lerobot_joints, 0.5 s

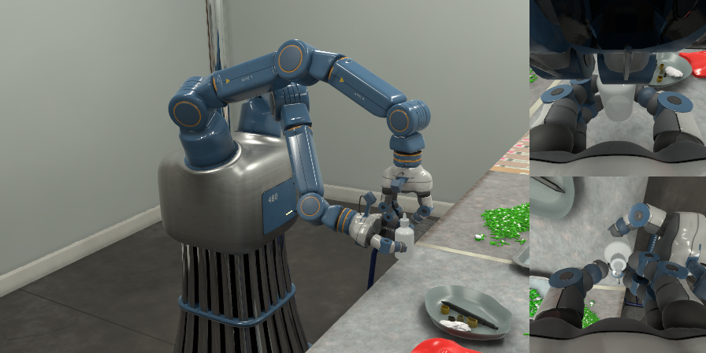R joints -16 69 -43 54 22 65 166, 633 -197 906, 0 0 -100, -100 -3 0, 20, tips 0 -23 115, 15 22 118, -15 18 116. L joints -47 99 -16 59 65 -56 57, 626 -205 843, 98 7 -21, 7 -100 0, 33, tips 0 28 115, 16 -27 117, -15 -28 117. Torso joints 178. Camera 1094 -1429 1403, -54 79 -30, 83 55 -4
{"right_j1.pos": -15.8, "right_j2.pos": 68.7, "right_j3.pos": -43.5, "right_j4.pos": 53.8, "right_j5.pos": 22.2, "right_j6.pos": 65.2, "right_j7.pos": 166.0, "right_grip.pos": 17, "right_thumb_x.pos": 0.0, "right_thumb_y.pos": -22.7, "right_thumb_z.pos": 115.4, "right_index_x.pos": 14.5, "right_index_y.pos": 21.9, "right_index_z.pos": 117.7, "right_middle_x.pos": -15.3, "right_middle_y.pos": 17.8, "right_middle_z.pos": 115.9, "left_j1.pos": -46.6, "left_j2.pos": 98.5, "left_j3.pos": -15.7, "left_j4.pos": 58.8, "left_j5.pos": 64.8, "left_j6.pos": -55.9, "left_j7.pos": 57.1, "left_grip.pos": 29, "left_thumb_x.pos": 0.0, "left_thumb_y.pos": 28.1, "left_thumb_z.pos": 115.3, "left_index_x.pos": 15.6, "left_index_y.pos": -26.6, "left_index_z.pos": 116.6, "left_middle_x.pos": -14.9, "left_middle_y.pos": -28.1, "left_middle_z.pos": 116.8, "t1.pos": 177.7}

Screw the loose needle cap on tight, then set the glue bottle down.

{"right_j1.pos": -15.4, "right_j2.pos": 69.2, "right_j3.pos": -43.0, "right_j4.pos": 53.5, "right_j5.pos": 22.0, "right_j6.pos": 64.8, "right_j7.pos": 164.7, "right_grip.pos": 22, "right_thumb_x.pos": 0.0, "right_thumb_y.pos": -24.7, "right_thumb_z.pos": 115.4, "right_index_x.pos": 14.7, "right_index_y.pos": 23.1, "right_index_z.pos": 117.7, "right_middle_x.pos": -15.3, "right_middle_y.pos": 22.6, "right_middle_z.pos": 117.5, "left_j1.pos": -46.6, "left_j2.pos": 98.5, "left_j3.pos": -15.7, "left_j4.pos": 58.8, "left_j5.pos": 64.8, "left_j6.pos": -55.9, "left_j7.pos": 57.1, "left_grip.pos": 16, "left_thumb_x.pos": 0.0, "left_thumb_y.pos": 6.9, "left_thumb_z.pos": 103.5, "left_index_x.pos": 16.3, "left_index_y.pos": -10.4, "left_index_z.pos": 109.7, "left_middle_x.pos": -14.8, "left_middle_y.pos": -9.5, "left_middle_z.pos": 108.0, "t1.pos": 177.7}
